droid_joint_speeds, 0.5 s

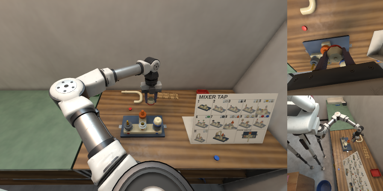R joints -60 102 92 104 71 90 121, 698 61 963, -16 -5 -99, 29 -96 0, 43. Torso joints 654. Base. Head 11 45. Camera 250 16 1448, 70 14 -70, 20 -98 0

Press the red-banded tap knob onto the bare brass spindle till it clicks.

[-0.66, 0.01, -0.11, 0.54, 0.07, 0.07, 0.68, 0.70, -0.002, 0.000, 0.000, 0.000, 0.00, 0.00]
